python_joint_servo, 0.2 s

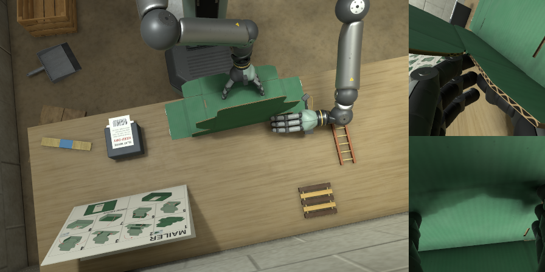R joints 96 3 -118 107 -64 -25 102, 482 33 882, 39 5 -92, -2 100 5, 126, tips 0 -74 146, 23 72 147, 0 73 147, -23 73 147. L joints 66 29 -103 41 -6 79 74, 636 121 912, -10 -98 -19, -33 21 -92, 0, tips 0 8 145, 23 -8 148, 0 -6 148, -23 -2 146. Torso joints 771. Base. Camera 846 -193 2009, -19 4 -98, 19 98 0
right.servo_j([1.677, 0.045, -2.058, 1.862, -1.115, -0.431, 1.785])
right.gripper.move(0.126)
right.move_thumb(0.000, -0.074, 0.146)
right.move_index(0.023, 0.072, 0.147)
right.move_middle(0.000, 0.073, 0.147)
right.move_ring(-0.023, 0.073, 0.147)
left.servo_j([1.155, 0.514, -1.800, 0.708, -0.101, 1.376, 1.289])
left.gripper.move(0.000)
left.move_thumb(0.000, 0.008, 0.145)
left.move_index(0.023, -0.008, 0.148)
left.move_middle(0.000, -0.006, 0.148)
left.move_ring(-0.023, -0.002, 0.146)
torso.move(0.771)
base.move(0.000, 0.000, 0.000)

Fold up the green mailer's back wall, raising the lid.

right.servo_j([1.638, 0.003, -2.128, 1.923, -1.126, -0.691, 1.907])
right.move_thumb(0.000, -0.071, 0.147)
right.move_index(0.023, 0.076, 0.146)
right.move_middle(0.000, 0.073, 0.146)
right.move_ring(-0.023, 0.074, 0.147)
left.servo_j([1.158, 0.520, -1.810, 0.723, -0.091, 1.368, 1.269])
left.move_thumb(0.000, 0.006, 0.144)
left.move_index(0.023, -0.003, 0.145)
left.move_middle(0.000, -0.002, 0.146)
left.move_ring(-0.023, -0.003, 0.145)
torso.move(0.769)
